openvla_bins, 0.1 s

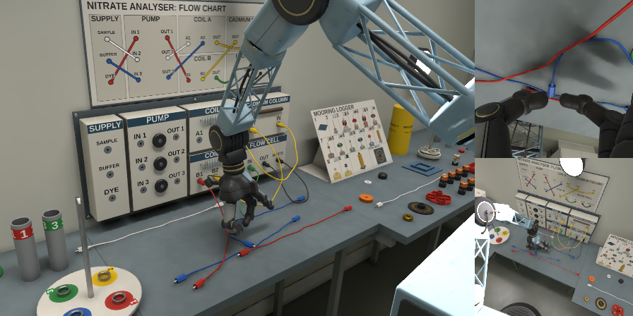R 16 201 1123, 14 93 33, 50 -35 79, 16, tips 0 -21 158, 30 124 157, 0 19 160, -30 124 157. Base. Camera 652, 3 -93 -37

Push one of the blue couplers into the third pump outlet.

128 136 131 128 129 128 27 128 128 128 128 128 128 128 128 128 128 128 128 128 128 128
